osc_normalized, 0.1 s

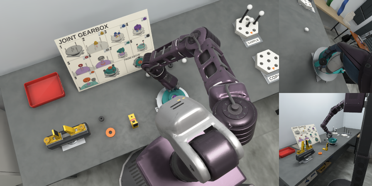R 359 -235 101, 0 0 -100, -83 -56 0, 31, tips 13 17 105, 20 61 105, 6 61 105, -8 34 55, -18 33 50. Base. Camera 73 91 1207, 28 -16 -95, -52 -86 0

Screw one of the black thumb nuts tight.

[0.002, -0.004, 0.001, -0.002, -0.005, 0.300, 0.48, 0.000, 0.013, 0.000, 0.000, -0.013, 0.000, 0.000, -0.009, 0.000, 0.000, 0.000, 0.000, 0.000, 0.000, 0.000, 0.000, 0.000, 0.000]
